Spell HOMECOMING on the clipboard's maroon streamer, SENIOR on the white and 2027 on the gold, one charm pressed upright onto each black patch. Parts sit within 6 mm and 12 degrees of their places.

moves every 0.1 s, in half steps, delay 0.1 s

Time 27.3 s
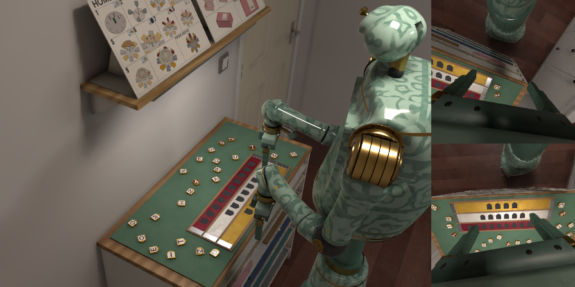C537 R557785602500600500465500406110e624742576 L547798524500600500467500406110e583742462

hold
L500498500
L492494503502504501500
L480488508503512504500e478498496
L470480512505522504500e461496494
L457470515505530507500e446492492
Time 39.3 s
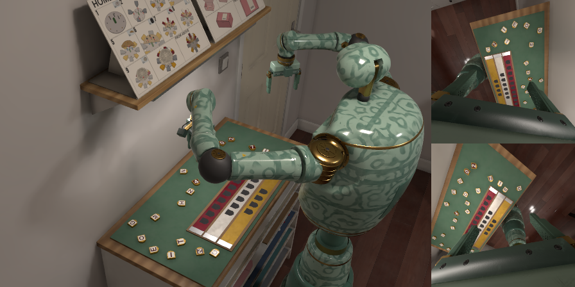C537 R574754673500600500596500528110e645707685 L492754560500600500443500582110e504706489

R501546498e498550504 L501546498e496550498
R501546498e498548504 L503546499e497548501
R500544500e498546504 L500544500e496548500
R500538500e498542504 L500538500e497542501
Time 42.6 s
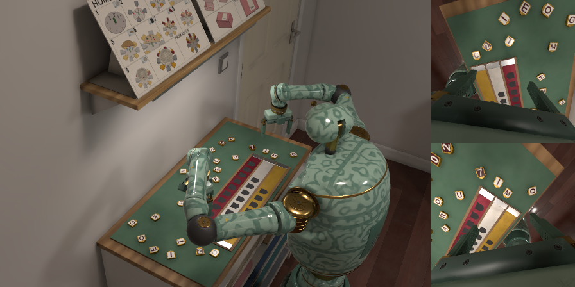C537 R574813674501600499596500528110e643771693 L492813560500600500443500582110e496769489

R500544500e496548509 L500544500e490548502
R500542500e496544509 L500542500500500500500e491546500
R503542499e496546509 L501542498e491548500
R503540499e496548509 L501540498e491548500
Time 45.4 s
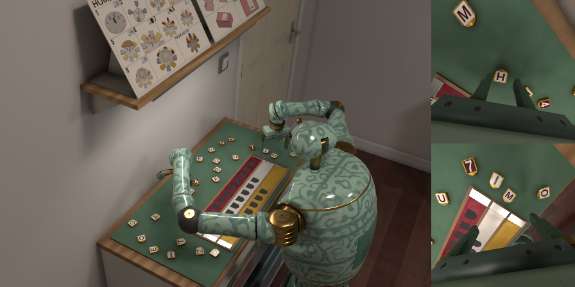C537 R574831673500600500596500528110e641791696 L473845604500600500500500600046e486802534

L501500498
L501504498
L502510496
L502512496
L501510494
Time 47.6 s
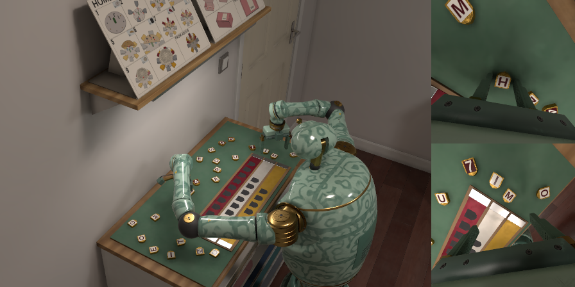C537 R574831673500600500596500528110e641791696 L473851602500600500500500600046e486806532

L501494498500500500460
L500494500500500500460
L500496500500500500465
hold
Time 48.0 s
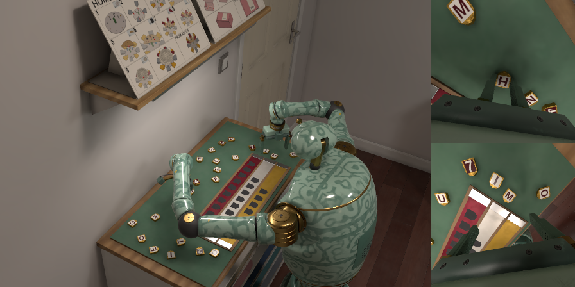C537 R574831673500600500596500528110e641791696 L473850602500600500500500600029e486806532

hold
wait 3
R467504500498488499460 L503476499
R433510501496478498460 L504454497500496500500
R403518502495470497460 L509454491500472500500
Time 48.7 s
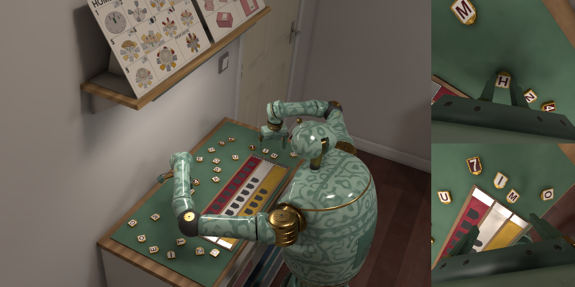C537 R568832674501600499593499536078e634791697 L473845602499600500499500600029e486802532

R393522502494464499473 L518468482500444500500
R386522501492462498500 L526480475500422500500
R386522502495462497500 L530492470501408498500
R386522502495462497500 L531498468499404497500
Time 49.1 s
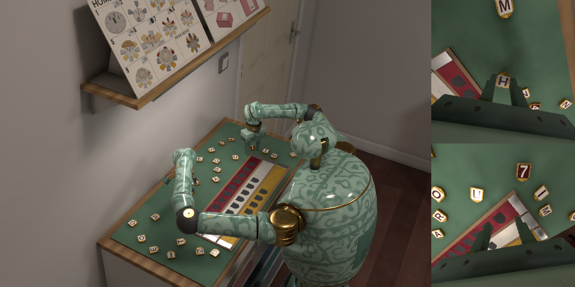C537 R545837674505600494581499559051e611796694 L478841598499600500450499587029e485795526

R383520503495462497500 L532498466499402497500
R385516504495462497500 L534498467500402500500
R387510503497462496500 L533500469500402500500
R402512501499466497500 L531500468500402500500
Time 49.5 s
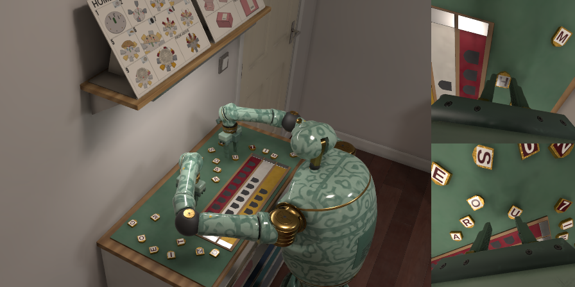C537 R521841675511599492562500579051e586799680 L484841591500600500406500533029e485789519

R422514500498474499500 L531498468500402500500
R455516501500486500500 L534498467500402500500
R484512501502494501500 L533498469501402498500
L533498469501402498500
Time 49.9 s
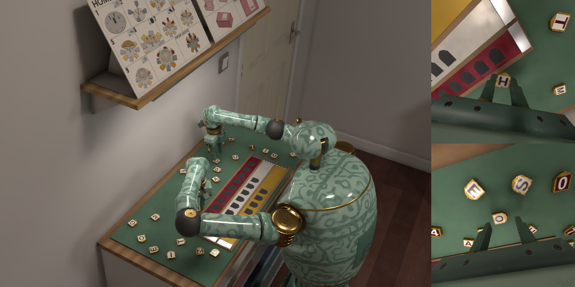C537 R510844675514599492552500586051e573799668 L491841584500600500407500463029e486783512

L532498471500406500500
L528502474498416499500
L522506477498432499500
L513508486500462500500
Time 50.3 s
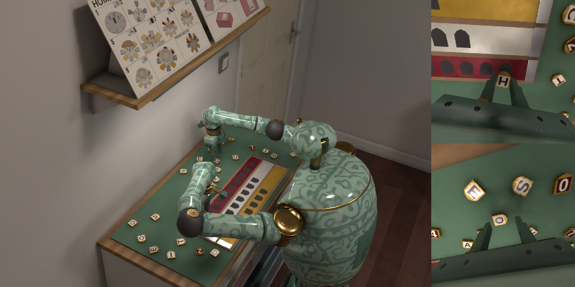C537 R510844675513599492551500586051e574800669 L497842579500600500445500417029e487778508

L504510495
hold
L500502500500500500500
hold
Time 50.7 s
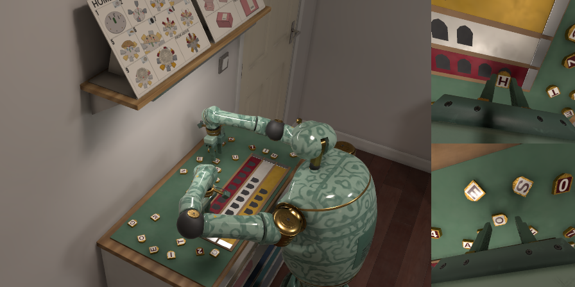C537 R510844675513599492551500586051e574800669 L497843579500600500450500414029e487779508

hold
hold
hold
R503498499
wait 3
L499514497
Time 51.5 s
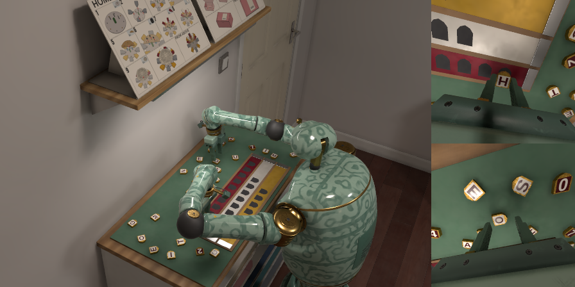C537 R510844675513599493551500586051e574800669 L497843579500600500450500414029e487779508

L498530495500498500500
L500528496
L501516498500500500510
L501506498500500500508
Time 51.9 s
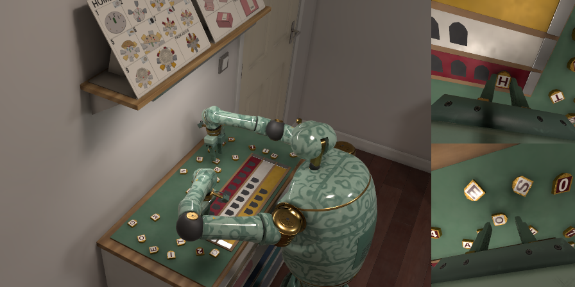C537 R510844675513599492551500586051e574800669 L497848578500600500450500413030e487782507

hold
hold
L502498501
L502486501
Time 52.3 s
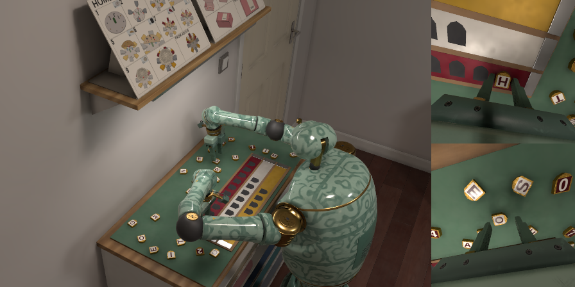C537 R510844675513599493551500586051e574800669 L497849578500600500450500413037e487782507

L502476501
L500480500
hold
hold
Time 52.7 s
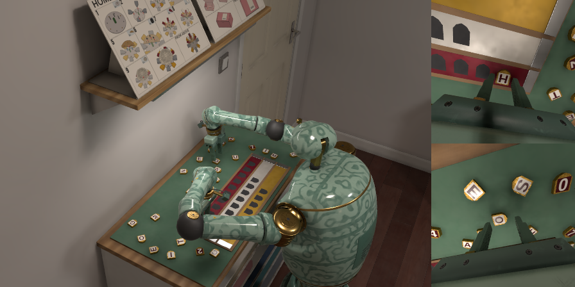C537 R510844675513599492551500586051e574800669 L497845578500600500450500413037e487780507

hold
L501500498500500500472
hold
hold
hold
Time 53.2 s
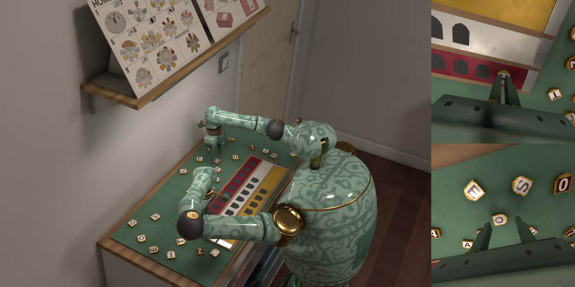C537 R510844675513599492551500586051e574800669 L497846578500600500450500413008e487780507

hold
L503504499
L503510499
L502512501
L500512500
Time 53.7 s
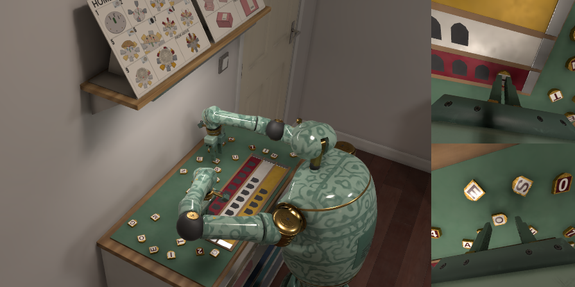C537 R510844675513599493551500586051e574800669 L497847578500600500450500413008e487781507

hold
hold
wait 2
L500494500
L496478498500506500540
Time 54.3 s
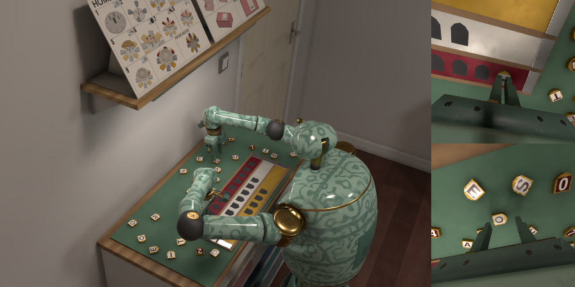C537 R510844675513599493551500586051e574800669 L497847578500600500450500413008e487781507

L475466488500530500540
L451466477500556500526
L429480468500580500500
L415494465500592500500
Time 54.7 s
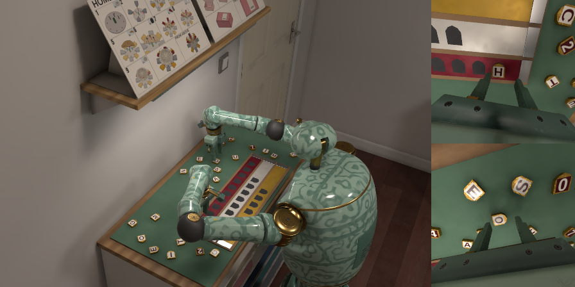C537 R510844675513599493551500586051e574800669 L490841575500600500428500430051e488782502

L412500462500598500500
L412500462500600500500
L412500462500600500500
L412500462499600502500
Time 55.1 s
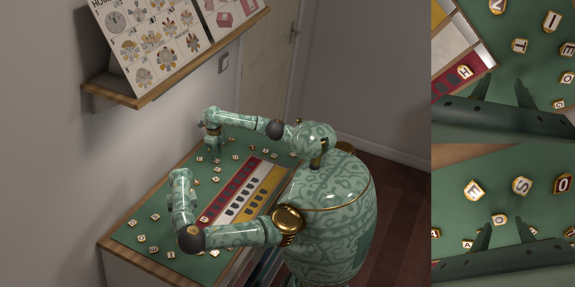C537 R510844675513599493551500586051e574800669 L471841567501600500400501493051e489788497

L412500462501600503500
L412498462502600501500
L414498463499598502500
L415500465499596502500
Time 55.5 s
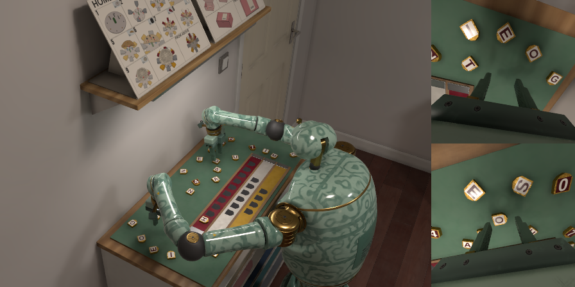C537 R510844675513599493551500586051e574800669 L452841559501600500420501561051e488793497

L422506469499586502500
L439514475501570503500
L465516485501540503500
L488512497
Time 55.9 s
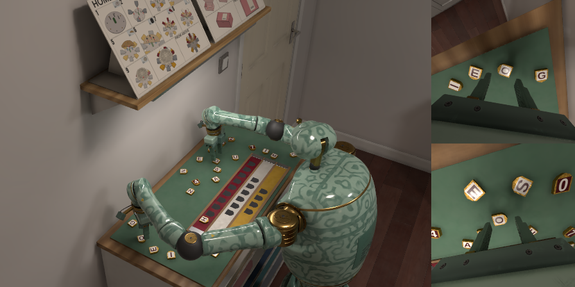C537 R510844675513599493551500586051e574800669 L438843552501600500465500594051e487797501

L499504502499502502500
L502500501
hold
hold
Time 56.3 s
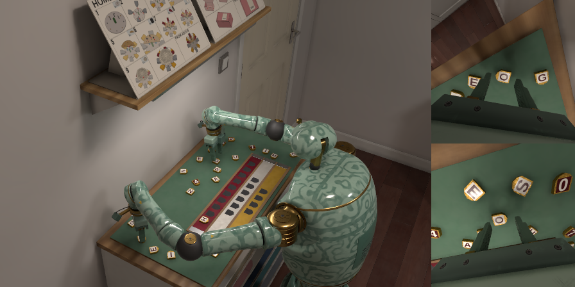C537 R510844675513599493551500586051e574800669 L437844552500600500468500595051e487797501

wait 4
L502510501
L502524501
L502528501
L502522501
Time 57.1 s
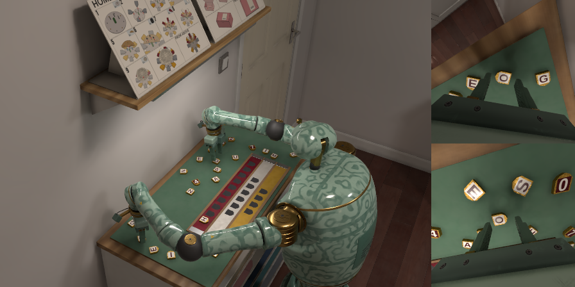C537 R510844675513599492551500586051e574800669 L437847552500600499468501595051e487799501

hold
L501502498
hold
L501500498500500500460
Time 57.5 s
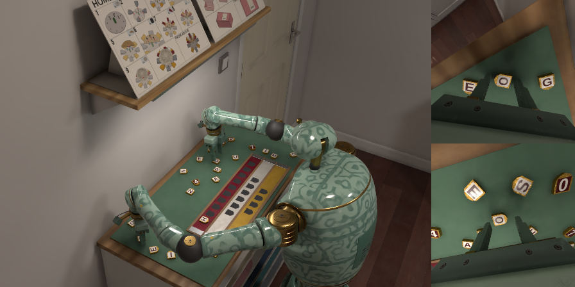C537 R510844675513599493551500586051e574800669 L437850552500600500468500595051e487800501

L502498501500500500460
L502498501500500500460
L502498501500500500490
L501498498500500500490
